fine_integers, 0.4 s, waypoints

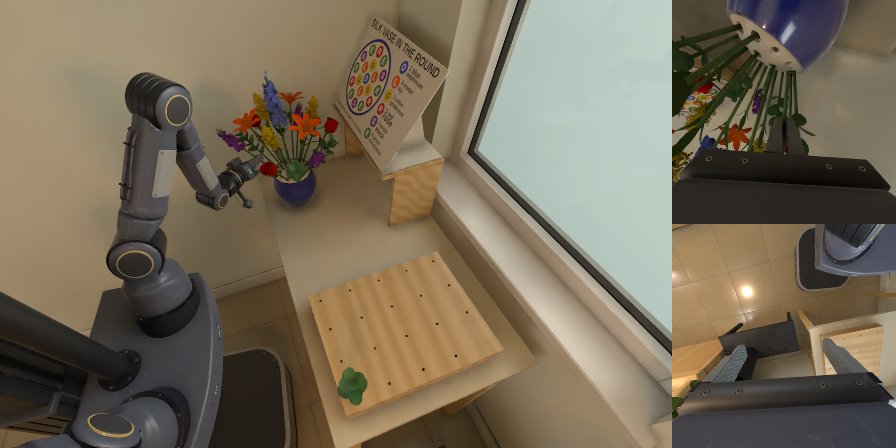R 282 -376 409, 0 0 -100, 0 100 0, 110. L 335 565 155, 58 80 -16, -76 45 -47, 5. Base. Camera 458 -298 806, 8 63 -77, 98 -20 -6
28238,-37623,40891,1,-31398,-3,11000,33514,56467,15539,-11533,13019,3296,453,0,0,0

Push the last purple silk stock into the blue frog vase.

28233,-37627,40892,1,-31398,-19,11000,33692,56356,15138,-11528,13026,3295,0,-2,2,2
